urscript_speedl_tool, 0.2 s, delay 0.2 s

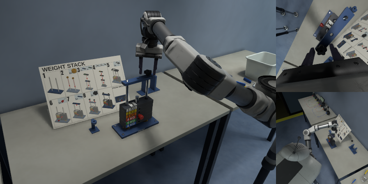R 58 369 845, -1 100 0, -99 -1 10, 50. Base. Camera 652, 2 49 87, 100 -4 0

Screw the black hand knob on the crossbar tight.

speedl(in_tool([0.000, 0.000, 0.000, 0.00, 0.00, 0.00]), a=5)
rq_move(232)
set_base([0.000, 0.000, 0.00])
